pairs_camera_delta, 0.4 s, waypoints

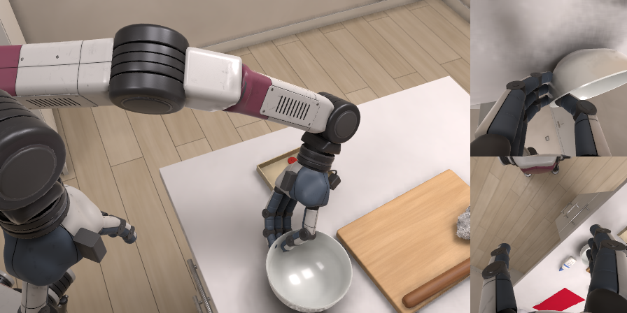R -176 139 528, -1 62 78, 37 -72 58, 126, tips 0 -75 145, 23 74 147, 0 74 147, -23 74 147. L 86 149 837, -31 92 26, 59 39 -70, 0, tips 0 9 144, 23 -2 146, 0 -6 146, -23 -1 145. Camera 793, 1 -63 -78

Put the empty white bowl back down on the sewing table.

R: position x=+0 y=+0 z=+0 | L: position x=+0 y=-1 z=-1 grip=+3 thumb thumb_x=+0 thumb_y=+4 thumb_z=+0 index index_x=+0 index_y=-4 index_z=+0 middle middle_x=+0 middle_y=-4 middle_z=+0 ring ring_x=+0 ring_y=-4 ring_z=+0
